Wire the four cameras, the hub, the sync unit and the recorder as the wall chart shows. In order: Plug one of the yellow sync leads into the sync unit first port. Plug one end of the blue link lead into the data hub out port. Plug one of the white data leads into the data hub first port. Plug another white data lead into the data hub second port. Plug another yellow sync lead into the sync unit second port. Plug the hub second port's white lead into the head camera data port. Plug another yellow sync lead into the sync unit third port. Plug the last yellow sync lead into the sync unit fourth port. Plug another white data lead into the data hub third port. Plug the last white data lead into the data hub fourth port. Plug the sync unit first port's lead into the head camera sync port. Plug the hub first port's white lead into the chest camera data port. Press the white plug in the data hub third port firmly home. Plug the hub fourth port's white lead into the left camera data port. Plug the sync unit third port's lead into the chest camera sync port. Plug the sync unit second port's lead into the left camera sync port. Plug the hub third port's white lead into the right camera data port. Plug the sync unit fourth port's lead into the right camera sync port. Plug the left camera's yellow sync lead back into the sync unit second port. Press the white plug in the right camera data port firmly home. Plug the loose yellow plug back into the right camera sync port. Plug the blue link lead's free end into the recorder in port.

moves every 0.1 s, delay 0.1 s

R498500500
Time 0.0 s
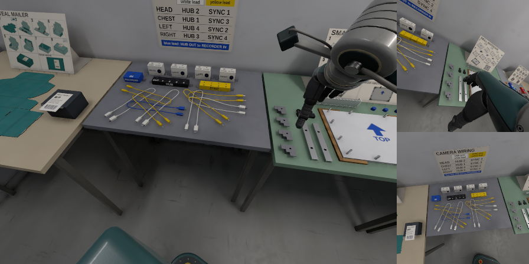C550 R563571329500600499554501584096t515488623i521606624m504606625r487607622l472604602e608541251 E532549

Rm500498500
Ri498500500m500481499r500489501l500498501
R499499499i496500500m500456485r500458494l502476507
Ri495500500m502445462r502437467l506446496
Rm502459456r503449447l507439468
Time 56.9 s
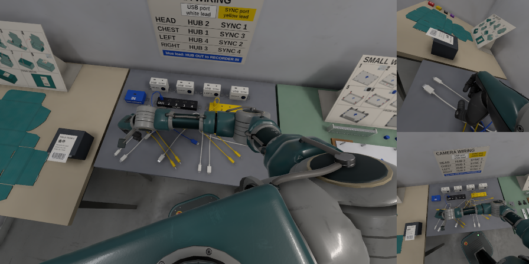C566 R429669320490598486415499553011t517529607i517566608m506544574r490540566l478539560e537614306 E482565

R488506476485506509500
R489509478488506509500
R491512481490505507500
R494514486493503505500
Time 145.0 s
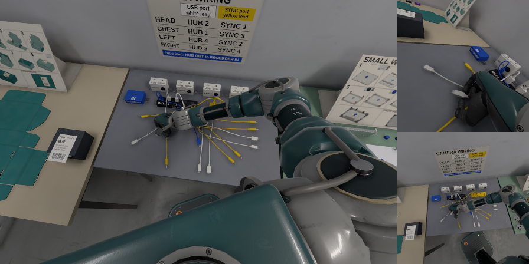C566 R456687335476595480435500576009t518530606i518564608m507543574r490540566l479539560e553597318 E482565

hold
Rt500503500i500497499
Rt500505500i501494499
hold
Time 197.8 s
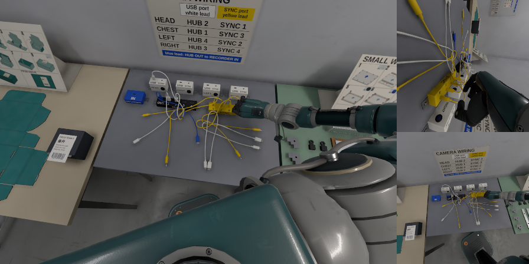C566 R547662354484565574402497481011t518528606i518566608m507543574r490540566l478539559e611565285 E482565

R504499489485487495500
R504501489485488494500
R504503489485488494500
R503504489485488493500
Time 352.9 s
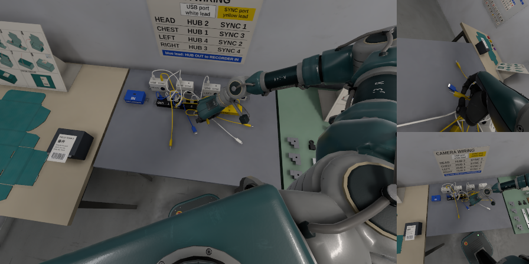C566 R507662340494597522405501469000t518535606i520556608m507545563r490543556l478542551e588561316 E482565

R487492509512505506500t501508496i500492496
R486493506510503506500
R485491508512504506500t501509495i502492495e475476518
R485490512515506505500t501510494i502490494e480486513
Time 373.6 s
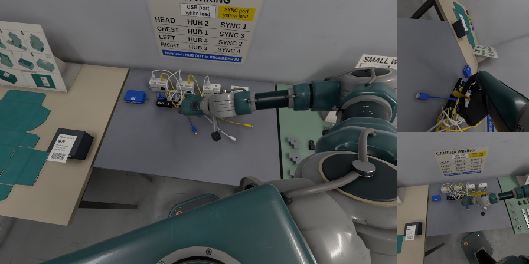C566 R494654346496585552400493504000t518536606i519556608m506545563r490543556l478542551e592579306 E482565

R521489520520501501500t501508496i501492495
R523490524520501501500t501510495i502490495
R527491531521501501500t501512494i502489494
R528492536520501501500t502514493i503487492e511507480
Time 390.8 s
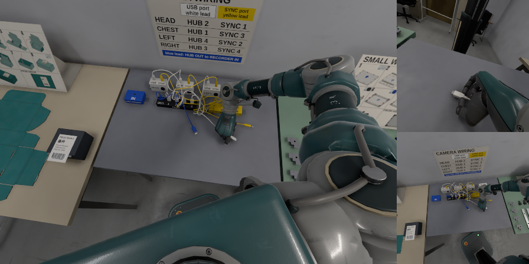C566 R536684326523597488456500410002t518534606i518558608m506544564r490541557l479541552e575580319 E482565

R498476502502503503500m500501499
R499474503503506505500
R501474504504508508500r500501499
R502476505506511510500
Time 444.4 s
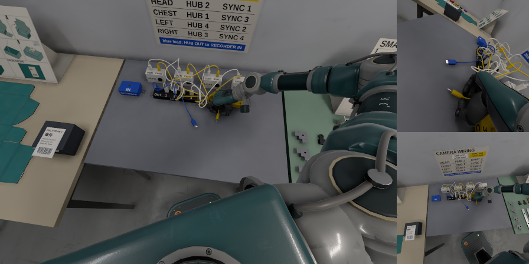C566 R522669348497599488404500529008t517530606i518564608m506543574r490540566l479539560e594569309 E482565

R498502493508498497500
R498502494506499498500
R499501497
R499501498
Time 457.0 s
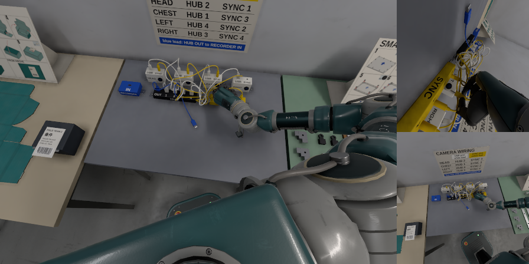C566 R527650369520530593402503520001t517535607i518556609m507545562r490543556l478542551e601582294 E482565

Rt501512494i502488493
Rt502514493i503487492
Rt502515491i502486490
Rt502517489i500485489
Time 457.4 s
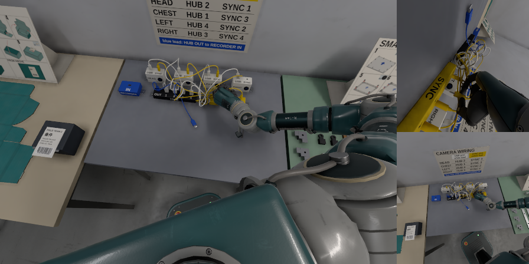C566 R527650369520530593402502520000t517535607i520555609m507545562r490543556l478542551e601582294 E482565

Rt502515491i503486491
Rt501511495i502490494
Rt501508496i502492495
hold
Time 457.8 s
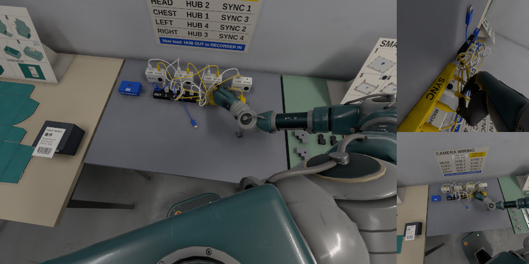C566 R527651368520530593402503520000t517535607i519555609m507545562r490543556l478542551e601582294 E482565

R499501499t501510495i501490494
R499503499t501512494i501489493
R499506499t502513493i502488492
R499508499t502515492i502486491
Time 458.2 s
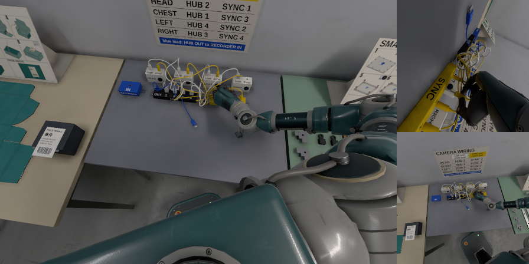C566 R527651369520529593402502520000t517535607i522555609m507545562r490543556l478542551e600583294 E482565

R499510499t502517490i500485489
R499508499
R499507498
R499507498498500500500t502517490
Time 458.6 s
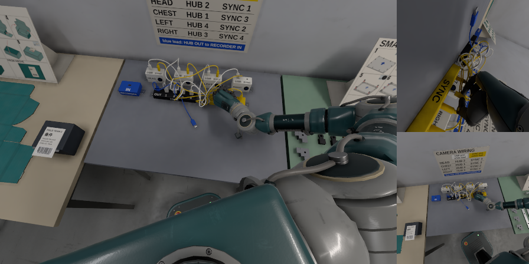C566 R527654369520529593402502520000t517535607i519555609m507545562r490543556l478542551e599585294 E482565

R499508498
R499509497497500500500
hold
R499508497498500499500
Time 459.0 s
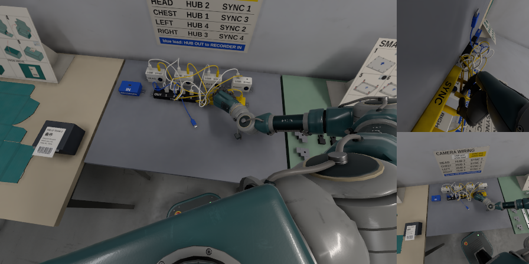C566 R527656369520532593402502520000t517535607i519555609m507545562r490543556l478542551e599585295 E482565

hold
hold
hold
hold
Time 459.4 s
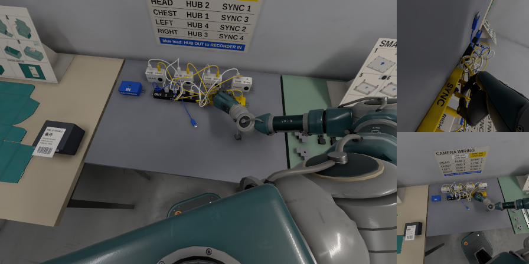C566 R527656368520532593402502520000t517535607i519555609m507545562r490543556l478542551e599585295 E482565

hold
hold
R500502499
R500501499t502511494i502490493m500499503r500499502l500499501
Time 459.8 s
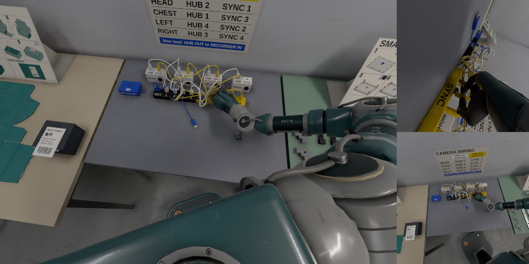C566 R527657368520532593402502520000t517536607i519555609m507545562r490543556l478542551e599585295 E482565

R500500500t501502498i500500497m500499506r500499503l501499503
R500499500499500499500t500497501i497506499m500499510r500499506l501498507
R501496500496501500500t500496501i494506498m500500506r500499505l500499505
R500490502494501502500t500496501i496506499m499500506l500499503
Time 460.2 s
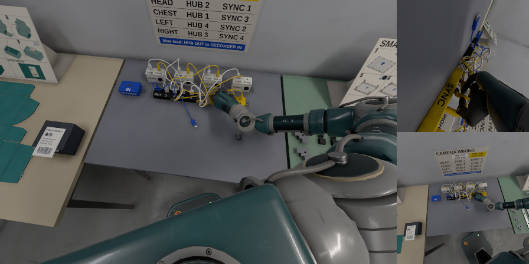C566 R527656367520535592402503520003t517533607i519558607m507544571r490541561l479540556e600584294 E482565

R500488504494501502500i497506500r500500502l500500502
R499488503494500502500t500499499i498505501m500500502r500500502
R500491503496500502500t500500499r500500502l500500502
Rr500500502
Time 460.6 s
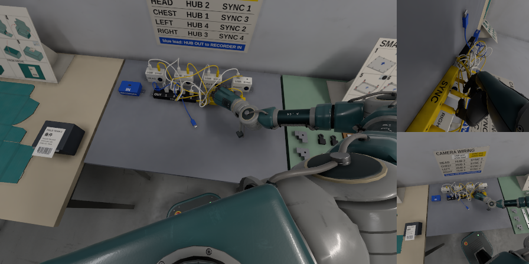C566 R527653368519543588402502520008t518531606i518563607m506544574r490541564l478540558e602580294 E482565

Ri498502501r500500502
Rt499503500i499500501r500499502
R499498500t499505500i500496500
Rt500504500
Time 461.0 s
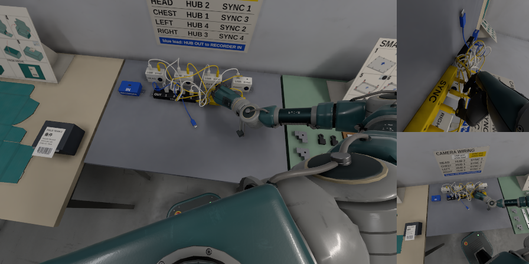C566 R527653368518543588402502520005t517533606i518563608m507544574r490540566l478539559e602580294 E482565

Rt500503500i500495500
Ri500495500
hold
Rt500501500i501495500
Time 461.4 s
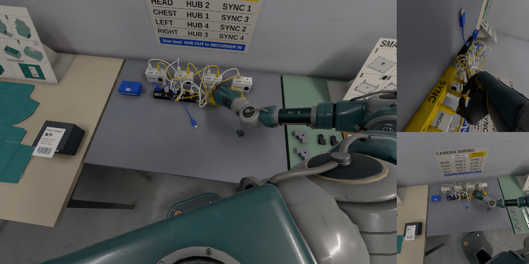C566 R527653368518543588402502520000t517536606i518558608m507544574r490540566l478539559e602580294 E482565

Rt500502500i500495500
Rt500503500i501495500
Rt500501500i501495499
Rt501502498i501496498r500500499
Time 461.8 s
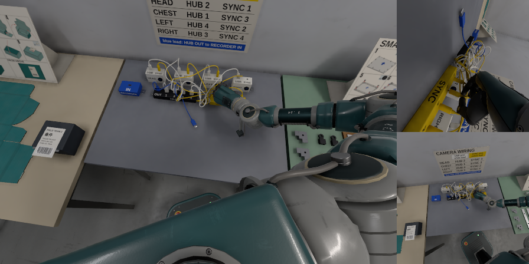C566 R527653369518543588402501520000t517537607i519554609m507544574r490540566l478539559e602580294 E482565

Rt501506496i501493496m500500497r500500497l501500498
Rt501510494i502490493
Rm500500497r500500497l501500497
Rm500500497r500500497
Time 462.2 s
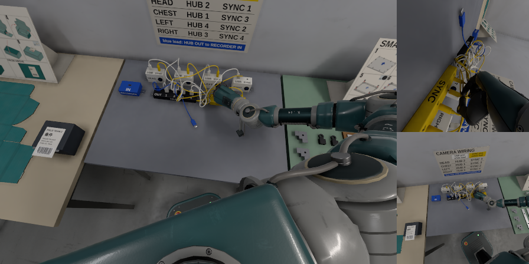C566 R528653369519543588402501520000t518538606i519553608m507544571r490540564l479539557e602580294 E482565

Ri502491495m500500497r500500497l500500498
Rm500500497r500500497l500500498
Rm500500497r500500497l500501498
R500501499m500500497l500501498
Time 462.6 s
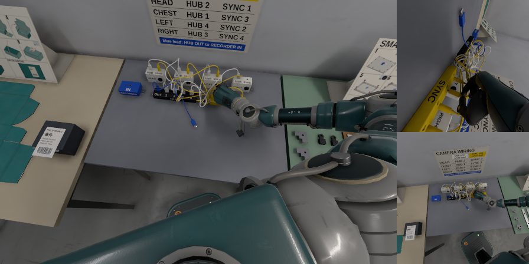C566 R528653369519543588402501520000t518538606i519553608m507544568r490540560l479540555e602580294 E482565

R500503499m500500497r500501497l500501498
R500505498
R500507498m500500497l500501498
R500509498m500501498r499501499
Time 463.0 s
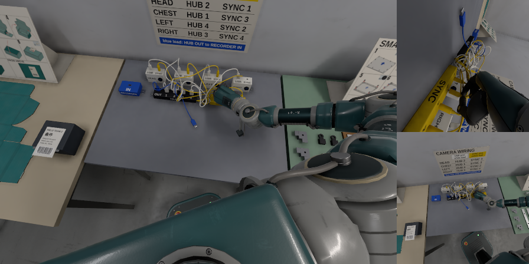C566 R528653369519542589402501520000t517538606i519553608m507544564r491541557l478541552e602580295 E482565

R500511497
R500512497
R500511497r500502499
R500509498
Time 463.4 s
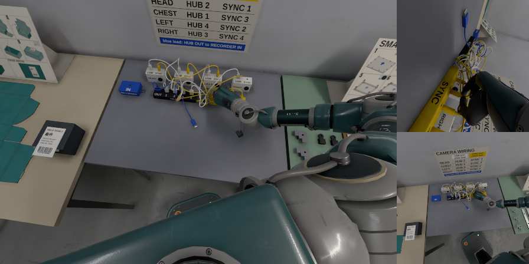C566 R528655369518542589402501520000t516538605i519553608m507545563r490541557l478542551e601581295 E482565

hold
R501509497
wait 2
R500508498
R500507498t502505498i501494496m500500502r500499502l500499501
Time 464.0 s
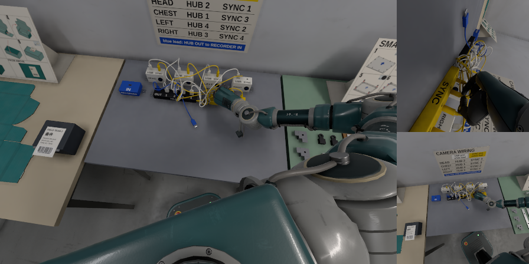C566 R528655369518542589402501520000t516538605i519553608m507545563r490543556l478542551e601582295 E482565

R500504497t502499500i500502498m500499503r500499503l500499503
R500502497499500499500t501494501i499508499m499499509r500498508l501498507
R499499496t501493502i499508500m499499506r500499505
R498496495t501493502i499507500m499500505
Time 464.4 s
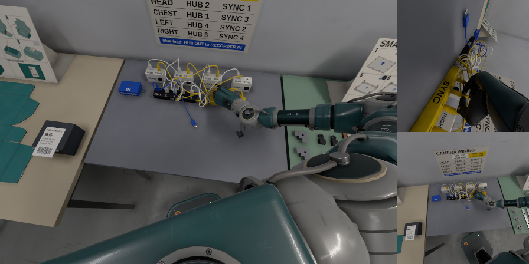C566 R528655368519544588402502520002t517535605i518560607m506544570r490541563l479539557e602581294 E482565

R498494493t501494502m500500505r500500502l500500502
R497494490i499506500l500500502
R498495486t499497500i499506500r500500502
R498495483i499505500r500500502
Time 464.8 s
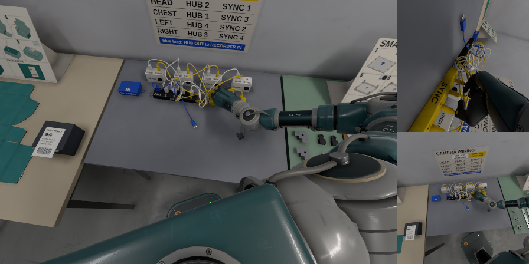C566 R527653365519543588402502520010t518529607i517565607m506544575r490541564l479539559e602580293 E482565

R499496479t500499499i500501500
R500495477i500498500m500500499e505493496
R504490479499499500500i500497500
R509484483498499501500
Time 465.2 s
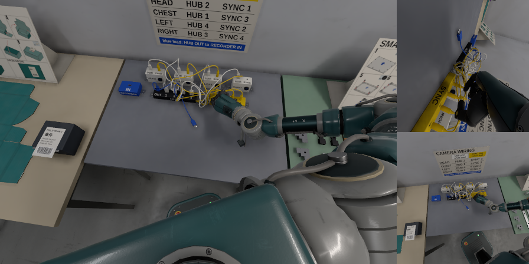C566 R528651356518544588402502520012t518528606i517567608m506544574r490541566l479539560e605577291 E482565

R516479486497498501500
R521474490497497501500
R524474500497497501500
R523478510496497501500
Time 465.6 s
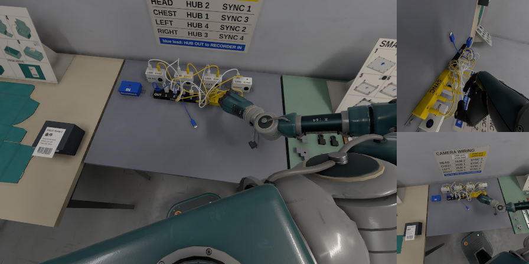C566 R536641353515548587401501516012t518528606i517566608m506544574r490541566l479539560e612564285 E482565

R520484523496498501500
R518489531497499501500
R516493535498499500500
R515495535498499500500
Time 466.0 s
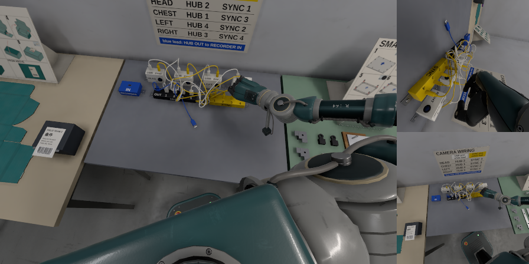C566 R543637362512552585401500514012t518528606i517566608m506544574r490541566l479539560e614559283 E482565

R511500534
R506506531499500500500
R499511525
R494512521
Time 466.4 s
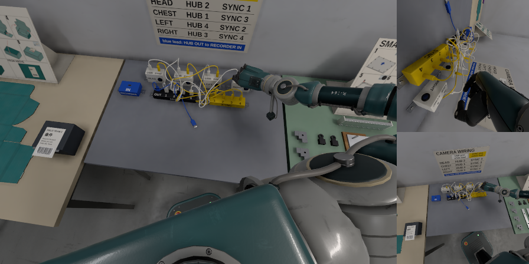C566 R547639376512554584401501513012t518528606i517566608m506544574r490541566l479539560e612561286 E482565

R491511514500500500500
R490508509
R492505505
R494503502
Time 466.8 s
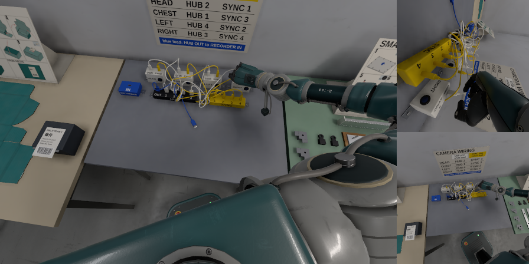C566 R545643382511554583401500513012t518528606i517566608m506544574r490541566l479539560e609567290 E482565

hold
R497499499
hold
hold
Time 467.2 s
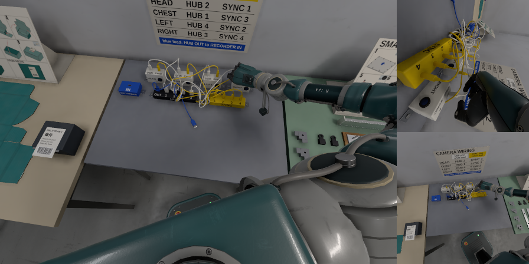C566 R544644383512554584401501513012t518528606i517566608m506544574r490541566l479539560e608569291 E482565

hold
hold
hold
R498498499
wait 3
R498499500t500504500i501496500
R497499502501500500500t500502500i501498499l500500499
R496500505502500500500t500501500i500498500l501500500
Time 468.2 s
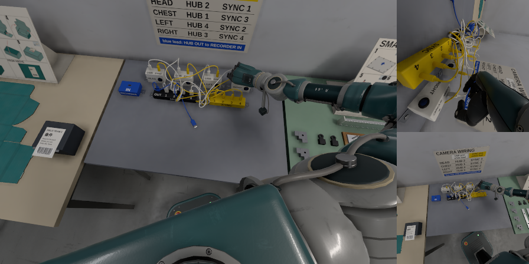C566 R543644384511553584401500513009t518530606i518564608m506544574r490541566l479539560e607569292 E482565

R496502508502500500500i500499500
R496503509502500500500t500503499i500496499m500500499r500500498l500500499e494507506
R496502509503500500500t500501500i499500500m500500501r500499500l499500500
R497500507t500503499i500497499m500500499r500500499l500500499
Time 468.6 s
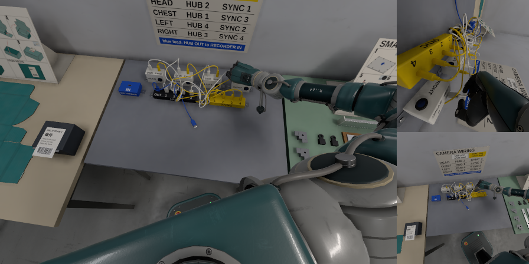C566 R542645388511551585401500513006t518532606i518562607m506543573r490540565l479539559e605572294 E482565

R498500503t500500501i500501501m500500501r500500501l500500501
R498499501t500501500i500498500l501500500
Rt500499501i500501501
hold
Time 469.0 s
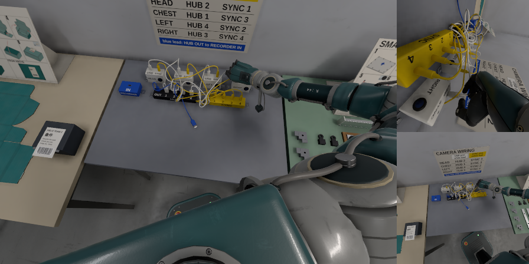C566 R542646389511550586401500513005t518532606i518561608m506543574r490540566l479539559e605573294 E482565

Rt500502500i500498500
Rt500505500i501495500
hold
Ri501495500
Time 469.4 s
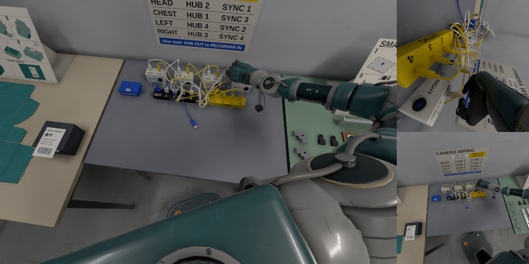C566 R542646389511550586401500513001t518535606i519559608m506543574r490540566l479539559e605573294 E482565

Ri500495500
Rt500501500i500495500
Rt500502500i500495499
Rt500498500i501495499
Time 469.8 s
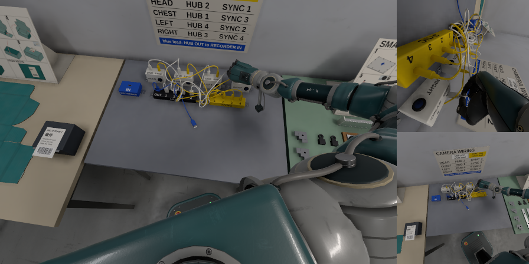C566 R542646389511550586401500513000t518537607i519554608m506543574r490540566l479539559e605573294 E482565

Rt500500499i501497499
Rt500504498i501495497m500500498r500500498l500500499
Rt501507497i501494496m500500497r500500497l500500497
Rm500500497
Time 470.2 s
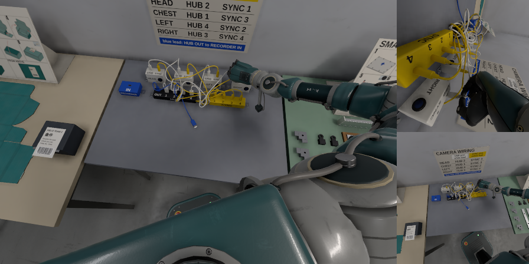C566 R542646389511550586401500513000t518537606i519552608m506543573r490540564l479539558e605573294 E482565

Rm500500497r500500497l501500497
R498500498m500500497r500500497
Rm500500497l501501498
R500500498t500507497i501493496m500500497r500500497l500500498
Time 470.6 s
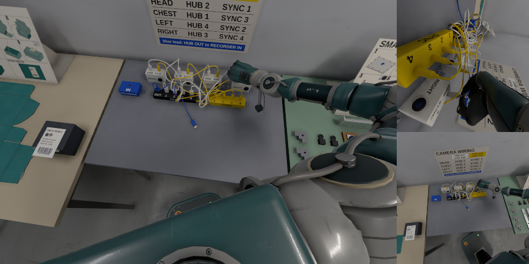C566 R542646389511550586401500513000t518537606i519552608m506544569r490540561l479539555e605573294 E482565

R502500498t501508496m500500497l500500498
R503500498t501509496i502492495m500500497r500501497l500500498
R503501498t501509495i502491494m500500497l500501498
R503502498m500500497
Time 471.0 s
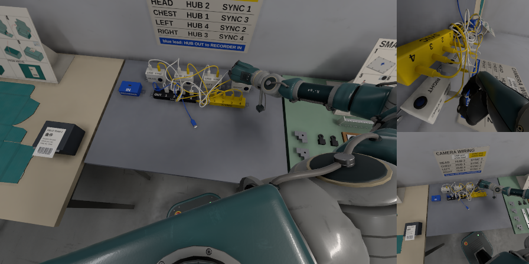C566 R543645389511550586401500513000t518538606i519552608m507544566r491541558l479540553e605573294 E482565

R503503498m500501498r499501498l500501499
R502504498i502491495l500501499
R501506497m500501499r499501499
R499507497
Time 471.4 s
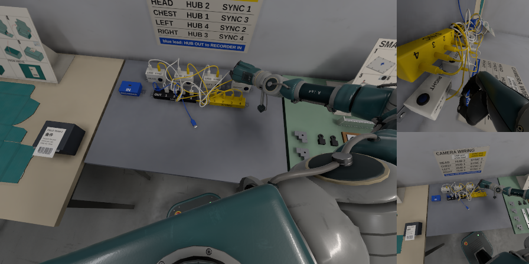C566 R545646389511550586401500513000t517538605i519552607m507545563r490542556l478541551e605573293 E482565

R499508497
R499508498
R499509497500500499500
R499510497
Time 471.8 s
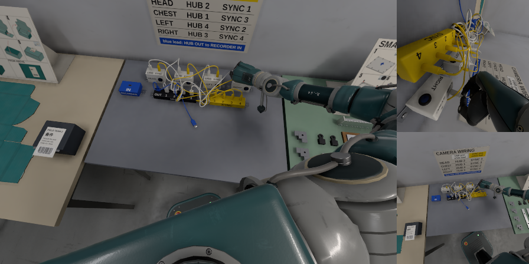C566 R545647390511550586401499513000t516538605i519552607m507545563r490542556l478541551e605574293 E482565

hold
hold
hold
hold
Rt503507497i501492495m500500501r500501500
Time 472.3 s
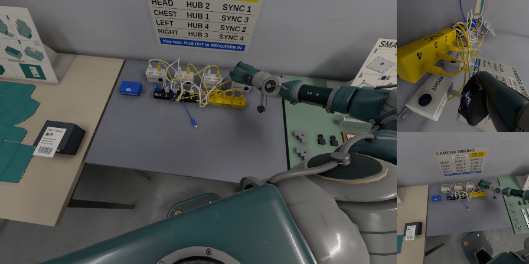C566 R545647390511549586401499513000t515538605i519552607m507545563r490542556l478541551e605575293 E482565

R499508496t503502499i500500498m500500502r500500503l500499501
R500507496t502495502i498507500m500499509r500498508l501498505
R501506494t500492503i495511501m500500508l501498508
R499500494t501491504i498510502r500499503
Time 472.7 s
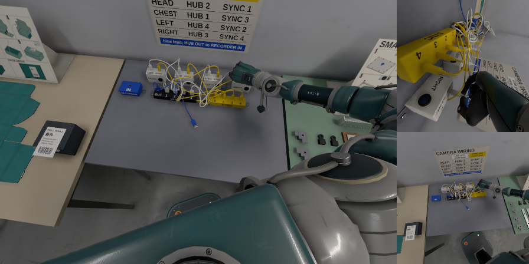C566 R545647389511550586401500513002t517534606i519558606m507544570r490540563l479539556e605574293 E482565

R497496493t500496500i497508501m500500504r500500502
R496493492i498506501r500500502
R498491490i499501500l500500501
R500492487i500498500r500500502
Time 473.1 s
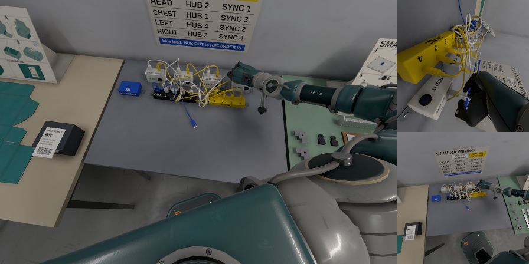C566 R545645386512550586401500513010t517530606i517566608m507544574r490540565l479539559e607572291 E482565

R503493486
R509493486
R514493487
R516493489498500500500
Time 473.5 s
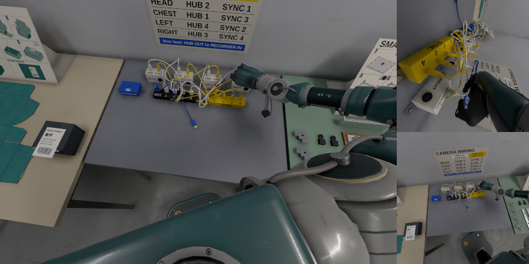C566 R547643381512550586401500513009t517530606i518564608m507544574r490540566l479539560e609569289 E482565

R516493492495500501500
R513492498490499502500
R510492503487500501500
R507492506485501501500e501501497
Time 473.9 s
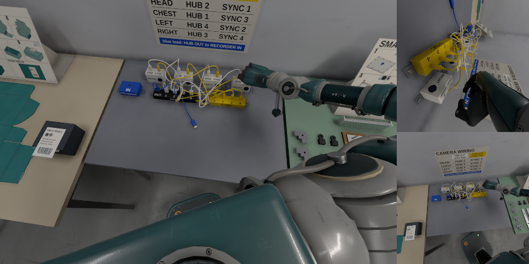C566 R554641380510558581401500512009t517530606i518564608m507544574r490540566l479539560e612563285 E482565

R502492505485501502500e500505499
R499492504484499503500
R502490508483500502500
R502492509482500502500
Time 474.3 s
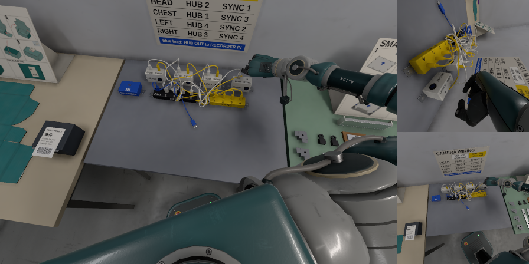C566 R556638382509575566401500513009t517530606i518564608m507544574r490540566l479539560e612563285 E482565

R501493509481501502500
R500496509481501503500
R498499510481500503500
R496502511480500503500
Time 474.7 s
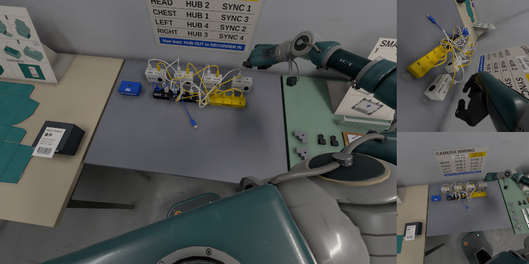C566 R557637386505591541401499514009t517530606i518564608m507544574r490540566l479539560e606569293 E482565

R494503512480500502500
R492505511482500502500
R491507510484500502500
R492509507486500501500
